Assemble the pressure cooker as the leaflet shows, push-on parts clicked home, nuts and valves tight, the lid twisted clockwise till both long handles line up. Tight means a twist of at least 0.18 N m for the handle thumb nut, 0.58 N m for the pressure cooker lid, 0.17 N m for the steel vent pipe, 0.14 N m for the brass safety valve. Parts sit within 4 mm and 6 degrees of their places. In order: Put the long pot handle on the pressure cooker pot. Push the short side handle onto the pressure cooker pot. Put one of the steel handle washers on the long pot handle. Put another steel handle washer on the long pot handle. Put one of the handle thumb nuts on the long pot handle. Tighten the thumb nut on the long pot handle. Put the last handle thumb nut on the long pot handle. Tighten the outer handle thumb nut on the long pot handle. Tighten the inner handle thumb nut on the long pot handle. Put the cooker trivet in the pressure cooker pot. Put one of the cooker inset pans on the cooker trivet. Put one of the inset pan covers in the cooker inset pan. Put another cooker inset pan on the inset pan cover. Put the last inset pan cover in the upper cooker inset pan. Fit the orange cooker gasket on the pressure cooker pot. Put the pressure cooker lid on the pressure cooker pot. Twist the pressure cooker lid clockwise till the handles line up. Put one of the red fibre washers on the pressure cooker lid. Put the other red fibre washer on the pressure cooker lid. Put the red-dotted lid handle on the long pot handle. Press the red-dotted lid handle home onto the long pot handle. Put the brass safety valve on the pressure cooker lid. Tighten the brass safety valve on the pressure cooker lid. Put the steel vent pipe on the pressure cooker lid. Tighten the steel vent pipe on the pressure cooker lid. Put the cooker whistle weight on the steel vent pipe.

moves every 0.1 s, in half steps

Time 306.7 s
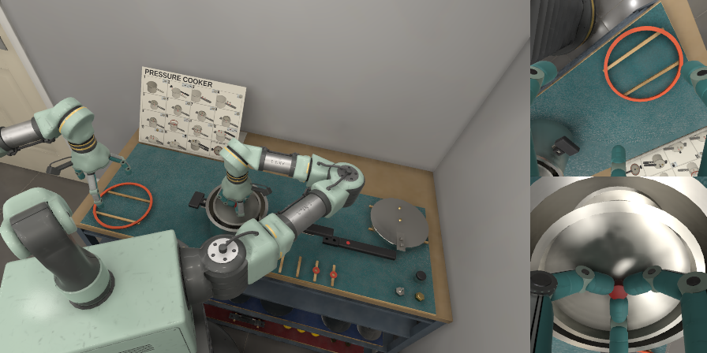C550 R496713395500600500428500430011t500486631i511507632m488507631e563657375 L401688396500600500406500534130t500573647i563464647m437463647e339643366

R497516498498502499500
R494526498
R494526498t500521483i474482469
R497520498500500500500
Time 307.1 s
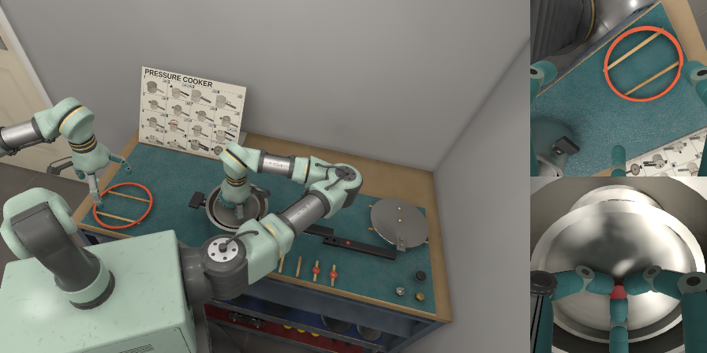C550 R496717395501600499428500431011t500486631i511507632m488507631e562659376 L401688396500600500406500534130t500573647i563464647m437463647e339643366

R499516497
R499512497
hold
R499500497
